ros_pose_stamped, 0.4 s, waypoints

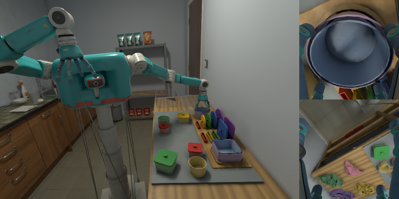R 355 0 1386, 0 0 -100, 0 100 0, 126, tips 0 -73 123, 72 0 123, 0 72 123, -72 0 123. L -101 788 941, 1 -3 -100, -20 98 -3, 118, tips 0 66 124, 65 0 124, 0 -66 124, -66 0 124. Base. Camera 1001 215 1485, -93 11 -34, 15 99 -9
right_pose: {position: {x: 0.3545, y: -0.0004, z: 1.3859}, orientation: {x: 0.000, y: -1.000, z: 0.000, w: 0.001}}
right_gripper: {position: 0.1261}
right_thumb: {thumb_x: 0.0000, thumb_y: -0.0726, thumb_z: 0.1232}
right_index: {index_x: 0.0724, index_y: 0.0000, index_z: 0.1233}
right_middle: {middle_x: 0.0000, middle_y: 0.0724, middle_z: 0.1233}
right_ring: {ring_x: -0.0724, ring_y: 0.0000, ring_z: 0.1233}
left_pose: {position: {x: -0.1013, y: 0.7884, z: 0.9413}, orientation: {x: -0.099, y: 0.995, z: -0.015, w: 0.002}}
left_gripper: {position: 0.1179}
left_thumb: {thumb_x: 0.0000, thumb_y: 0.0658, thumb_z: 0.1240}
left_index: {index_x: 0.0650, index_y: 0.0000, index_z: 0.1239}
left_middle: {middle_x: 0.0000, middle_y: -0.0655, middle_z: 0.1243}
left_ring: {ring_x: -0.0658, ring_y: 0.0000, ring_z: 0.1241}
base: {forward: 0.0000, left: 0.0000, turn_left: 0.000}

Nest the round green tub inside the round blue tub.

right_pose: {position: {x: 0.3545, y: -0.0003, z: 1.3859}, orientation: {x: 0.000, y: -1.000, z: 0.000, w: 0.000}}
right_thumb: {thumb_x: 0.0000, thumb_y: -0.0725, thumb_z: 0.1232}
right_middle: {middle_x: 0.0000, middle_y: 0.0723, middle_z: 0.1233}
left_pose: {position: {x: -0.1008, y: 0.7886, z: 0.9477}, orientation: {x: -0.099, y: 0.995, z: -0.015, w: 0.002}}
left_gripper: {position: 0.1215}
left_thumb: {thumb_x: 0.0000, thumb_y: 0.0671, thumb_z: 0.1230}
left_index: {index_x: 0.0672, index_y: 0.0000, index_z: 0.1230}
left_middle: {middle_x: 0.0000, middle_y: -0.0675, middle_z: 0.1232}
left_ring: {ring_x: -0.0678, ring_y: 0.0000, ring_z: 0.1230}
